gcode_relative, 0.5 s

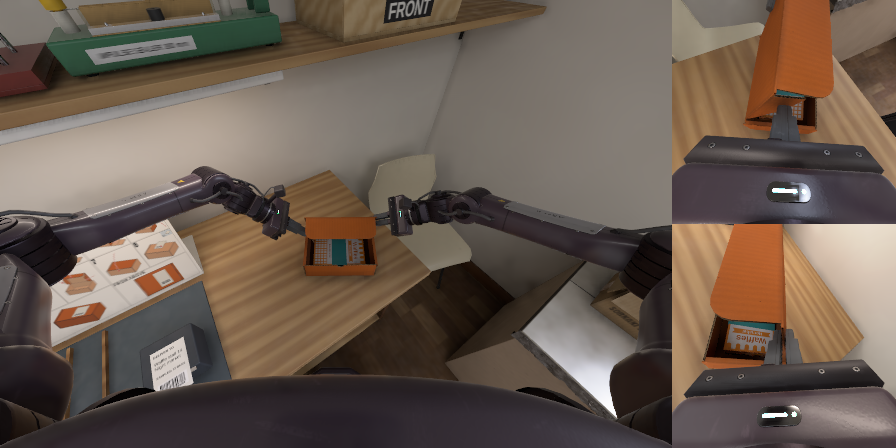R 570 -109 159, 24 80 -56, 90 5 44, 5. L 536 98 154, 2 -71 -71, -100 -3 0, 0. Base. Head 0 52. Camera 132 0 705, 62 0 -79, 0 -100 0

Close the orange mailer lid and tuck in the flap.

T1 G91 G1 X-32.0 Y-2.0 Z-26.2 A1.1 B-21.7 C-0.5 S26.9
T2 G91 G1 X-23.4 Y6.8 Z-29.0 A0.0 B0.0 C0.0 S20.0
